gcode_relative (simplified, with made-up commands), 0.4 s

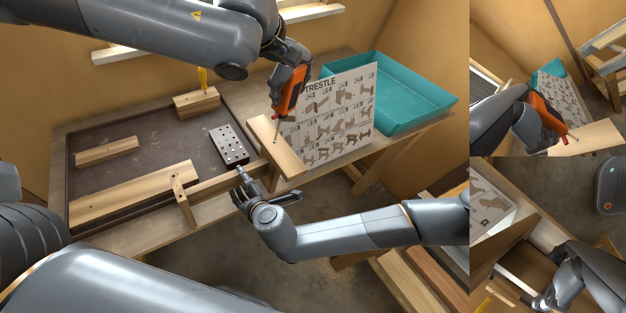R 441 100 944, 74 67 -1, 0 -1 -100, 63, tips 17 5 124, 27 84 125, 6 85 124, -16 85 121. L 512 24 1211, 4 -3 -100, -83 55 -4, 35, tips 16 -18 123, 26 -70 125, 6 -70 124, -14 -62 121. Base. Camera 117 21 1498, 57 17 -80, 29 -96 0

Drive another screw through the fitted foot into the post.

T1 G91 G1 X0.0 Y0.0 Z0.0 A0.0 B0.0 C0.0 S48.4
T2 G91 G1 X0.1 Y0.0 Z-2.1 A0.0 B0.0 C0.0 S20.2
